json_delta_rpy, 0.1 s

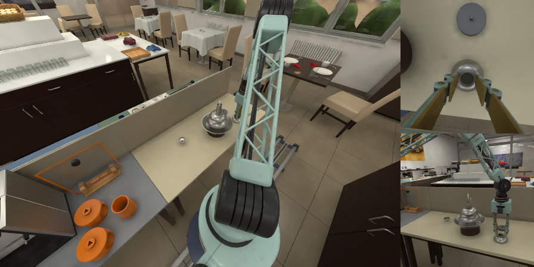R 473 -738 812, 0 0 -100, 0 -100 0, 46. Camera 36 156 1634, 48 -45 -76, -69 -73 0

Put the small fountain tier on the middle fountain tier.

{"arm": {"grip": 0.17}}
